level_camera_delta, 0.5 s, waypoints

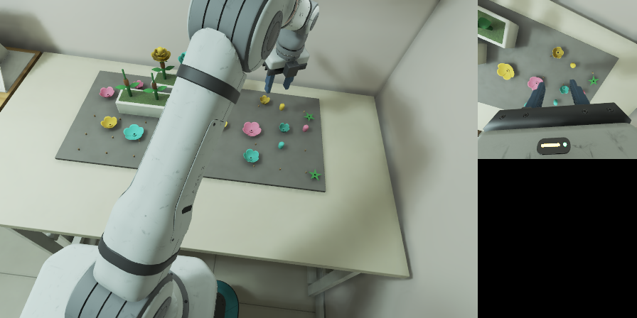R 161 598 638, -3 100 3, 93 2 36, 49. Base. Camera 738, 7 84 54, 100 -8 0

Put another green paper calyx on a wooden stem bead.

R625574503495527498500 B500500500
